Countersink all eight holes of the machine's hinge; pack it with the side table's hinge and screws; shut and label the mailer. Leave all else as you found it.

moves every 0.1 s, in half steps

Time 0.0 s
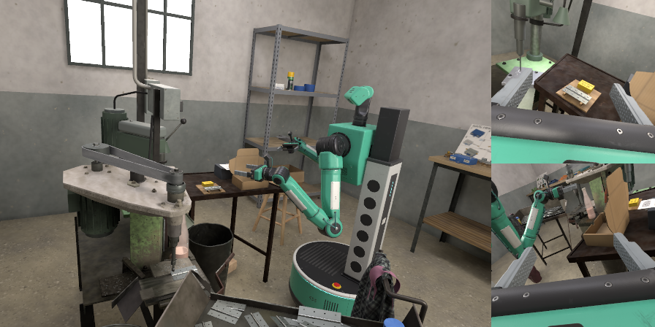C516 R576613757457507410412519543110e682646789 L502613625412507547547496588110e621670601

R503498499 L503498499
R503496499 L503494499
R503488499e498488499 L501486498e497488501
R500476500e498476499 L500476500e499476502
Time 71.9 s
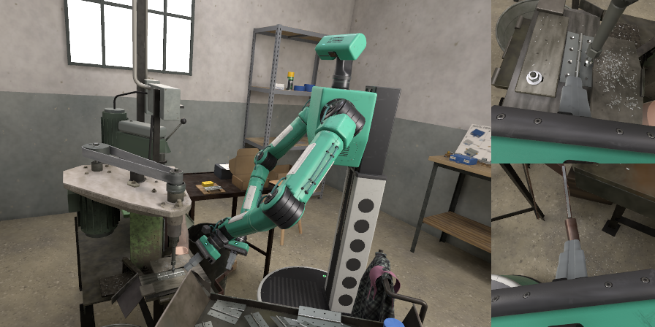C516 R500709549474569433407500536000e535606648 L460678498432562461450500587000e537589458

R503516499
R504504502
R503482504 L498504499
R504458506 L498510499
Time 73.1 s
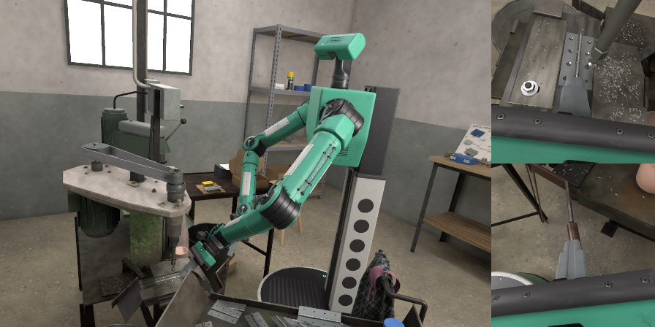C516 R501693550475571434407500536000e520589654 L455684495432562461450500587000e536590461

L486498491
L491498496
hold
hold
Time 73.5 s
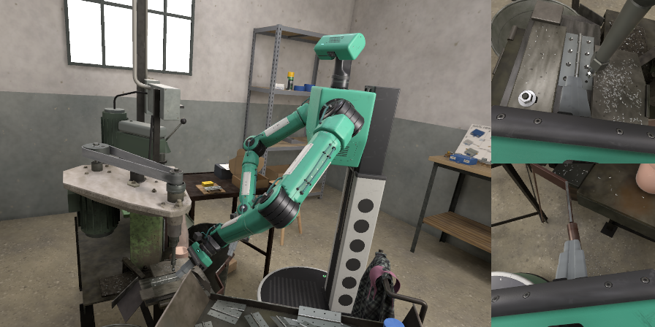C516 R501693550475571434407500536000e520589654 L453684494432562461450500587000e535590461

hold
hold
hold
L504498502
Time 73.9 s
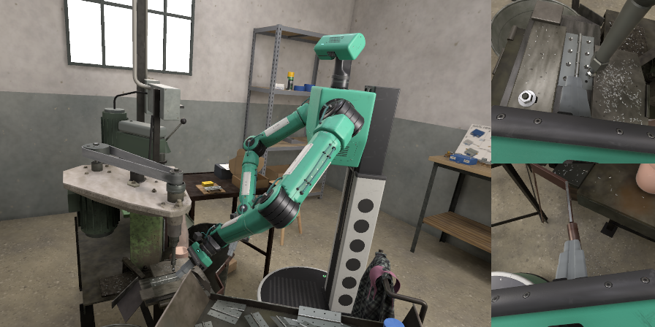C516 R501693550475571434407500536000e520589654 L453684494432562461450500587000e535590461

hold
hold
hold
hold
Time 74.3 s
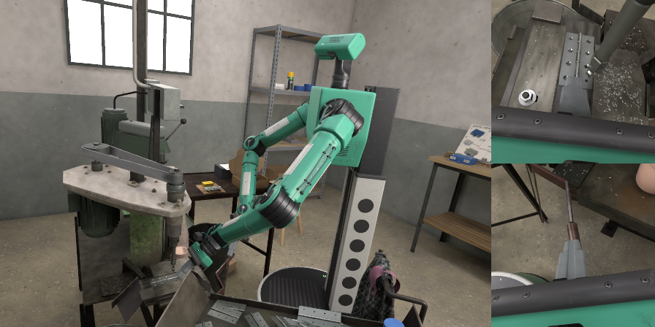C516 R501693550475571434407500536000e520589654 L453684494432562461450500587000e535590461

R502518501 L505486503
R502538501 L506474505
R502552501 L506470505
R503558499 L506476505
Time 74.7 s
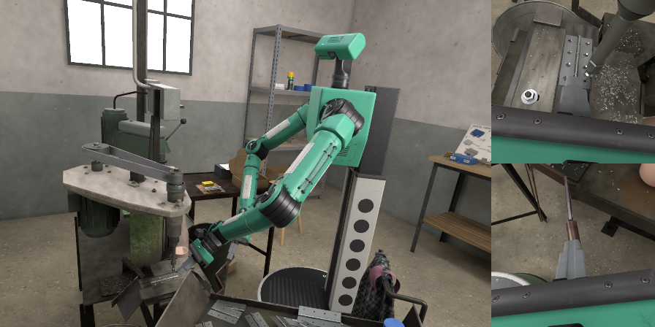C516 R501697550475570434407500536000e524594653 L454681495432562461450500587000e535588459

R503558499 L504486502
R503548499
R503536499
R503530499
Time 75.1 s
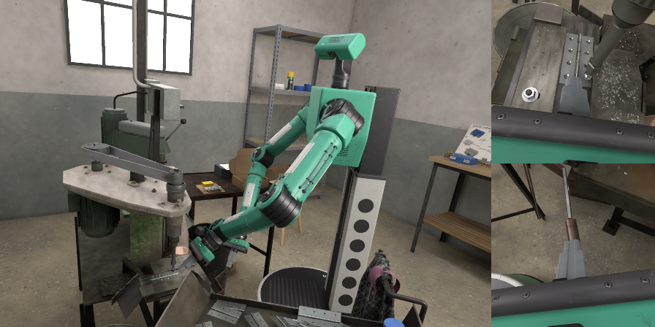C516 R500707549474570433407500536000e532603649 L455679495432562461450500587000e536588458

R503528499 L501496503
R503528499
R503530499
R504532497 L500502500
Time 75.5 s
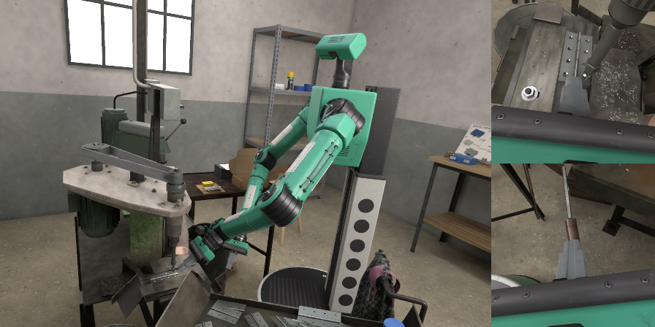C516 R500709549474569433407500536000e535605648 L455678495432562461450500587000e535588459

hold
hold
hold
hold
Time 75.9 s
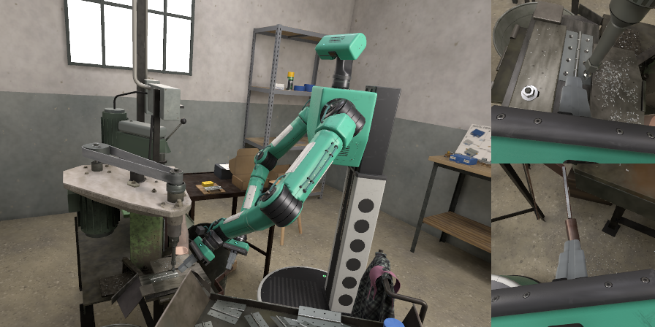C516 R500709549474569433407500536000e535605648 L455678495432562461450500587000e535588459

hold
hold
hold
L496500498
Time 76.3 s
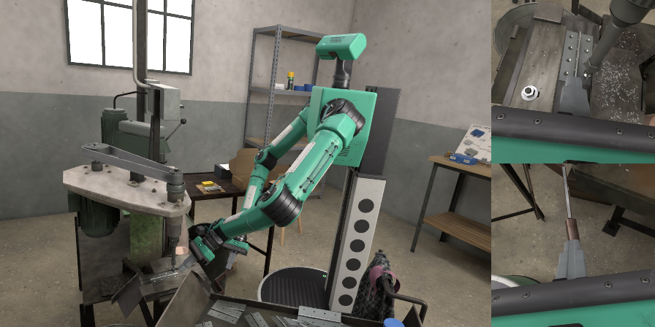C516 R500709549474569433407500536000e535605648 L455678495432562461450500587000e535588459

hold
hold
hold
R503520499
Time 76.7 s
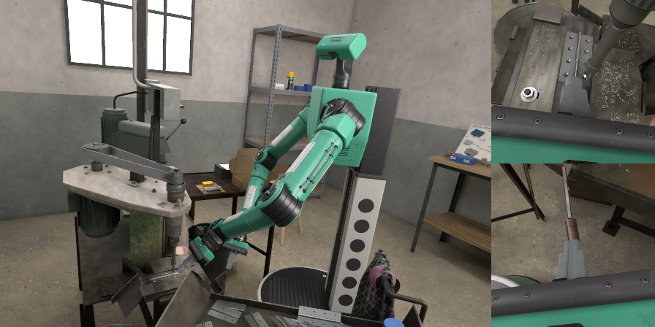C516 R500709549474569433407500536000e535605648 L455678495432562461450500587000e535588459

R504508502 L499500497
R503484504 L494498493
R504460506 L489498490
R504444506e453450520 L486508491
